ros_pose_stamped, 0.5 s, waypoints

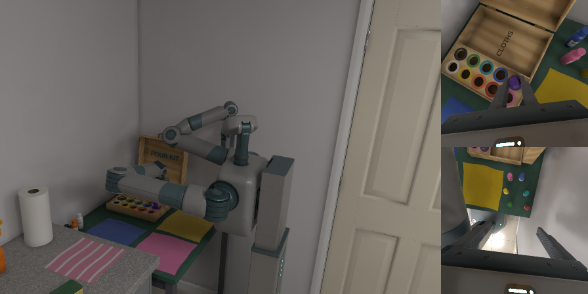R 241 -370 344, 0 0 -100, 0 -100 0, 128. L 563 -159 82, 24 -35 -91, -82 -57 0, 30. Base. Camera -364 1467 1073, 31 -89 -34, -93 -35 6
right_pose: {position: {x: 0.2414, y: -0.3702, z: 0.3440}, orientation: {x: -1.000, y: 0.000, z: 0.001, w: 0.001}}
right_gripper: {position: 0.1280}
left_pose: {position: {x: 0.5628, y: -0.1589, z: 0.0821}, orientation: {x: 0.864, y: -0.455, z: 0.193, w: 0.101}}
left_gripper: {position: 0.0304}
base: {forward: 0.0000, left: 0.0000, turn_left: 0.000}

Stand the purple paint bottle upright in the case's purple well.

right_pose: {position: {x: 0.2413, y: -0.3702, z: 0.3440}, orientation: {x: -1.000, y: 0.000, z: 0.001, w: 0.001}}
left_pose: {position: {x: 0.5625, y: -0.1593, z: 0.0671}, orientation: {x: 0.864, y: -0.455, z: 0.193, w: 0.101}}
left_gripper: {position: 0.0269}
base: {forward: 0.0001, left: 0.0001, turn_left: 0.000}
